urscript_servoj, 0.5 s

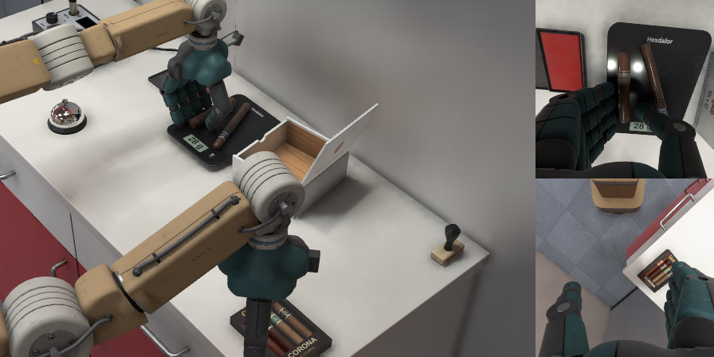R joints 81 -9 43 13 -117 -57, 628 71 207, -2 0 -100, 1 100 0, 156, tips 0 -96 181, 43 93 184, 14 93 184, -14 93 184, -43 93 184. L joints 43 63 27 -135 93 -80, 462 768 50, -1 0 -100, 77 -64 -1, 35, tips 0 32 181, 43 -29 184, 14 -29 184, -14 -29 184, -43 -29 184. Torso joints 563. Camera 647 -777 1239, -2 75 -66, 100 6 5
servoj([1.4170, -0.1571, 0.7592, 0.2317, -2.0457, -0.9956]) # right
rq_move(0) # right
set_thumb([0.000, -0.096, 0.181]) # right
set_index([0.043, 0.093, 0.184]) # right
set_middle([0.014, 0.093, 0.184]) # right
set_ring([-0.014, 0.093, 0.184]) # right
set_little([-0.043, 0.093, 0.184]) # right
servoj([0.7422, 1.1022, 0.4729, -2.3490, 1.6163, -1.4044]) # left
rq_move(198) # left
set_thumb([0.000, 0.032, 0.181]) # left
set_index([0.043, -0.029, 0.184]) # left
set_middle([0.014, -0.029, 0.184]) # left
set_ring([-0.014, -0.029, 0.184]) # left
set_little([-0.043, -0.029, 0.184]) # left
set_torso([0.563])

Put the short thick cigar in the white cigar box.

servoj([1.4174, -0.1572, 0.7584, 0.2317, -2.0452, -0.9958]) # right
servoj([0.7452, 1.0971, 0.4611, -2.3533, 1.6071, -1.4092]) # left
rq_move(227) # left
set_thumb([0.000, 0.024, 0.180]) # left
set_index([0.043, -0.018, 0.184]) # left
set_middle([0.014, -0.018, 0.184]) # left
set_ring([-0.014, -0.018, 0.184]) # left
set_little([-0.043, -0.018, 0.184]) # left
